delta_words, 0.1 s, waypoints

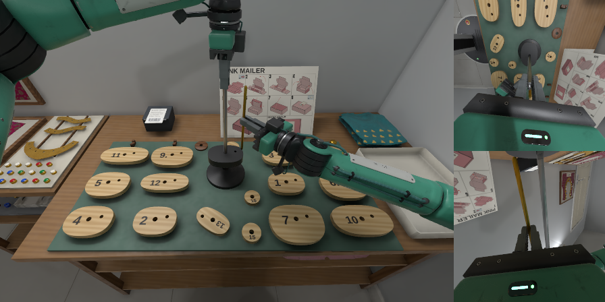R 55 343 480, -70 -1 71, -71 1 -70, 7. L -5 227 483, 0 100 0, 14 0 99, 11. Base. Head 0 44. Camera 1397, 0 70 72, 100 0 0

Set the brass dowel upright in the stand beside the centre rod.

R right 0 tipaway 0 close 7 L near 1 cw 27 close 11 B500500500 E501500
